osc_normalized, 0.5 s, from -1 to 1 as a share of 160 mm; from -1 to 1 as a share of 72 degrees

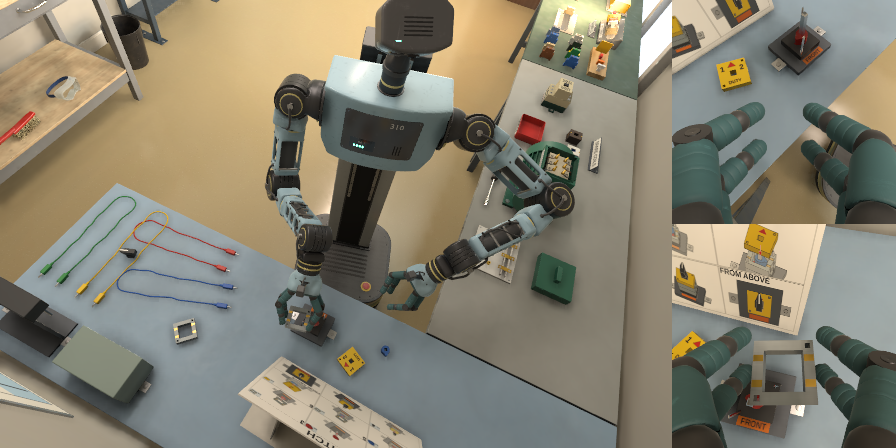R 562 -113 139, 70 -3 -71, -4 -100 0, 51, tips 19 -34 131, 19 34 131, -19 34 131, -19 -35 131. L 453 121 139, 33 -58 -74, -87 -50 0, 30, tips 19 23 131, 19 -23 131, -19 -23 131, -19 23 131. Base. Camera 869 -59 1119, -53 -1 -85, -17 98 10

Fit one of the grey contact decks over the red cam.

[-0.105, 0.155, -0.208, 0.004, 0.000, -0.119, 0.09, 0.000, 0.000, 0.000, 0.000, 0.000, 0.000, 0.000, 0.000, 0.000, 0.000, 0.004, -0.006, 0.000, 0.002, 0.000, 0.000, 0.000, 0.000, 0.45, 0.000, 0.000, 0.000, 0.000, 0.000, 0.000, 0.000, 0.000, 0.000, 0.000, 0.000, 0.000, 0.000, 0.000, 0.000]
